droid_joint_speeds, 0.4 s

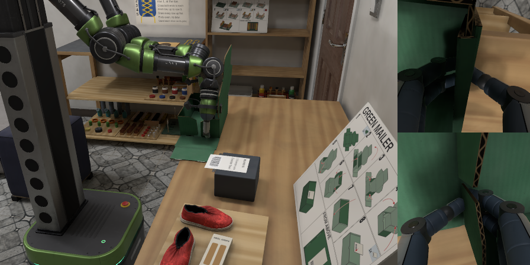R joints -14 32 49 -27 -90 -76, 620 -107 818, -4 21 -98, -1 98 21, 0, tips 0 -6 142, 12 8 147, -12 8 146. L joints -18 19 71 -39 -94 -71, 591 126 833, 15 -4 -99, 2 100 -4, 3, tips 0 10 141, 12 -10 144, -12 -10 143. Torso joints 695. Base. Camera 795 -1217 1378, -17 88 -44, 98 18 -1

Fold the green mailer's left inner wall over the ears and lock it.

[0.00, 0.00, 0.00, 0.00, 0.00, 0.00, 1.00, 0.000, 0.000, 0.000, 0.000, 0.000, 0.000, 0.000, 0.000, 0.000, 0.10, -0.05, 0.11, 0.16, 0.09, -0.12, 1.00, 0.000, -0.003, -0.002, 0.000, 0.003, -0.001, 0.000, 0.002, -0.002, 0.000, 0.000, 0.000, 0.000]
